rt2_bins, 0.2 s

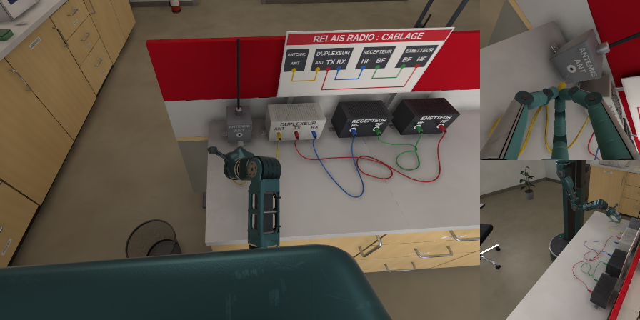R 74 576 55, 9 86 -51, 88 17 44, 3, tips 0 -11 153, 6 4 150, -10 6 153. Base. Head 86 52. Camera 35 75 653, 4 61 -79, 100 -7 0

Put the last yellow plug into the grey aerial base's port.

0 128 135 128 131 128 127 255 128 128 128 128 128 128 128 128 128 128 128 128 128 128
